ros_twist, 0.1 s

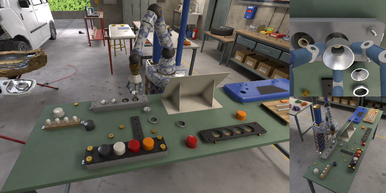R 298 -305 97, 0 -1 -100, 49 87 -1, 44, tips 0 -29 146, 26 15 146, -26 15 146. Base. Camera 1221 -431 700, -81 17 -57, 20 98 1

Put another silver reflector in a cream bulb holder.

twist: {linear: {x: 0.007, y: -0.002, z: -0.033}, angular: {x: 0.00, y: 0.00, z: 0.00}}
gripper: {position: 0.029}
thumb: {thumb_x: 0.000, thumb_y: 0.000, thumb_z: 0.000}
index: {index_x: 0.000, index_y: 0.000, index_z: 0.000}
middle: {middle_x: 0.000, middle_y: 0.000, middle_z: 0.000}
cmd_vel: {linear: {x: 0.000, y: 0.000}, angular: {z: 0.00}}
